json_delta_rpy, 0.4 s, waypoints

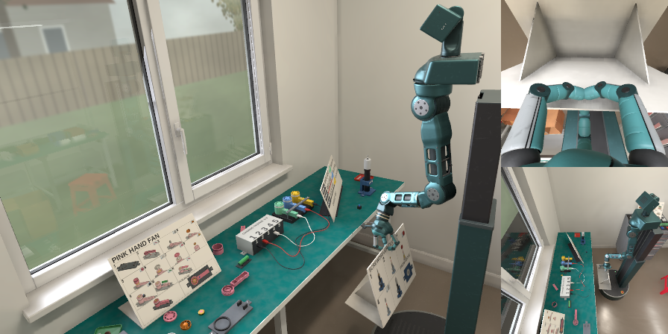R 211 -4 762, -24 3 -97, -58 -80 12, 0, tips 0 -6 136, 5 3 137, -11 6 136. Base. Camera -133 1471 1803, 55 -75 -37, -82 -56 -10

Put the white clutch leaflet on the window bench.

{"arm": {"position": {"x": 48.1, "y": 67.0, "z": 83.9}, "rotation": {"roll": 0.2, "pitch": 0.2, "yaw": 3.4}, "thumb": {"thumb_x": 0.0, "thumb_y": 11.1, "thumb_z": -8.7}, "index": {"index_x": -17.1, "index_y": -10.0, "index_z": -16.1}, "middle": {"middle_x": 15.9, "middle_y": -9.0, "middle_z": -14.0}}}
